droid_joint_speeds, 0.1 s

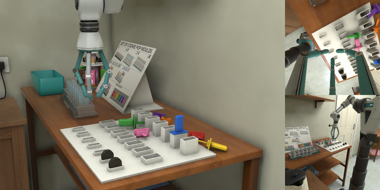R joints 34 114 -72 131 -99 50 -41, 196 -430 152, 2 0 -100, -41 -91 -1, 30, tips 0 -21 199, 19 11 200, -19 11 199. Torso joints 525. Base. Camera -843 -681 419, 97 8 -25, 8 -100 0

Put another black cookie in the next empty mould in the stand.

[-0.01, 0.42, -0.86, -0.02, -0.19, -0.73, 1.01, 0.83, 0.000, 0.000, 0.000, 0.000, 0.000, 0.000, 0.000, 0.000, 0.000, -0.002, 0.000, 0.000, 0.00]
